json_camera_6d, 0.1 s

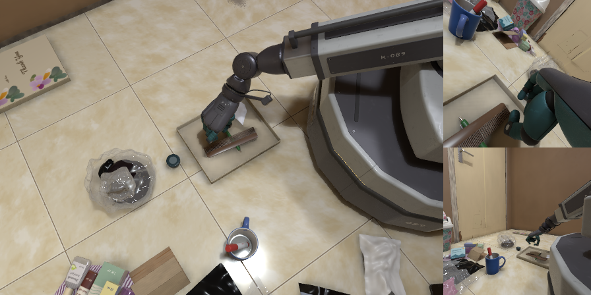R -8 -36 949, -7 47 88, -66 64 -39, 7, tips 17 29 104, 18 66 105, 6 37 87, -9 31 78, -18 32 70. Camera 946, 2 -40 -92
{"arm": {"position": [-0.008, -0.036, 0.949], "rotation": [0.749, 0.609, -0.263, -0.659, 0.640, -0.395], "gripper": 0.007, "thumb": [0.017, 0.029, 0.104], "index": [0.018, 0.066, 0.105], "middle": [0.006, 0.037, 0.087], "ring": [-0.009, 0.031, 0.078], "little": [-0.018, 0.032, 0.070]}}

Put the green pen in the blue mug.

{"arm": {"position": [-0.010, -0.069, 0.982], "rotation": [0.664, 0.640, -0.387, -0.747, 0.579, -0.326], "gripper": 0.007, "thumb": [0.017, 0.029, 0.104], "index": [0.018, 0.066, 0.104], "middle": [0.006, 0.037, 0.087], "ring": [-0.009, 0.031, 0.078], "little": [-0.018, 0.032, 0.071]}}
